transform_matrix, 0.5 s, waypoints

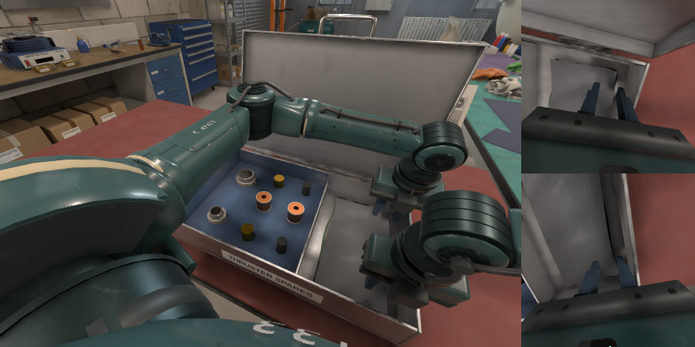R 346 10 50, 15 5 -99, 30 -95 0, 30. L 516 62 51, 20 7 -98, 29 -96 -1, 30. Base. Head 43 40. Camera 91 58 431, 56 52 -64, 68 -73 0
right matrix: 0.941 0.305 0.149 0.346 0.301 -0.952 0.049 0.010 0.157 -0.001 -0.988 0.050; gripper: 0.030
left matrix: 0.934 0.295 0.201 0.516 0.287 -0.956 0.068 0.062 0.212 -0.006 -0.977 0.051; gripper: 0.030
base: 0.000 0.000 0.000
head: 0.751 0.699

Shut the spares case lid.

right matrix: 0.938 0.314 0.146 0.346 0.310 -0.949 0.048 0.010 0.154 0.000 -0.988 0.104
left matrix: 0.930 0.310 0.198 0.516 0.301 -0.951 0.074 0.062 0.211 -0.009 -0.977 0.104
head: 0.750 0.699
